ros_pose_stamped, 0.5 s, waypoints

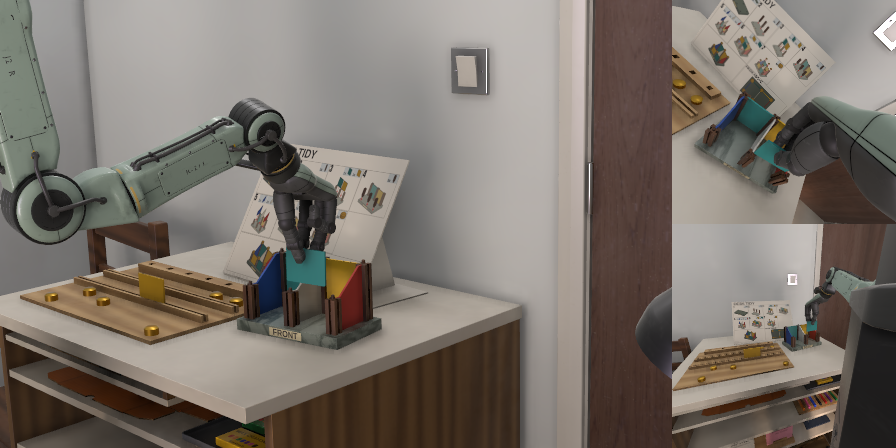R 495 278 155, 1 2 -100, 63 77 2, 0, tips 19 46 148, 31 63 150, 8 64 150, -13 52 68. Base. Camera 451 -1491 581, 6 98 -21, 100 -6 -4
pose: {position: {x: 0.4949, y: 0.2775, z: 0.1549}, orientation: {x: 0.335, y: 0.942, z: 0.010, w: 0.004}}
gripper: {position: 0.0000}
thumb: {thumb_x: 0.0191, thumb_y: 0.0458, thumb_z: 0.1483}
index: {index_x: 0.0310, index_y: 0.0635, index_z: 0.1501}
middle: {middle_x: 0.0080, middle_y: 0.0644, middle_z: 0.1496}
ring: {ring_x: -0.0133, ring_y: 0.0518, ring_z: 0.0676}
base: {forward: 0.0000, left: 0.0000, turn_left: 0.000}

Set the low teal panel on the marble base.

pose: {position: {x: 0.5008, y: 0.2719, z: 0.1448}, orientation: {x: 0.334, y: 0.942, z: 0.009, w: 0.006}}
thumb: {thumb_x: 0.0215, thumb_y: 0.0592, thumb_z: 0.1436}
index: {index_x: 0.0291, index_y: 0.0556, index_z: 0.1471}
middle: {middle_x: 0.0071, middle_y: 0.0586, middle_z: 0.1469}
ring: {ring_x: -0.0133, ring_y: 0.0519, ring_z: 0.0677}
base: {forward: -0.0002, left: 0.0000, turn_left: 0.000}
